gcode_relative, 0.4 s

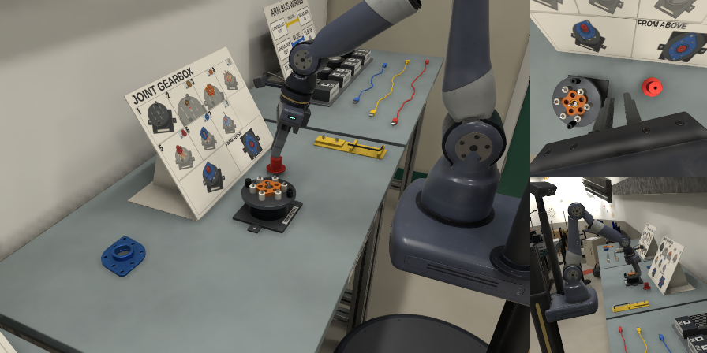R 463 62 106, 26 13 -96, 40 -92 -1, 21. Base. Camera 99 924 584, 36 -78 -51, -91 -41 0

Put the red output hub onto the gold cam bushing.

G91 G1 X22.1 Y-55.8 Z-18.5 A-4.7 B11.8 C-34.1 S20.9
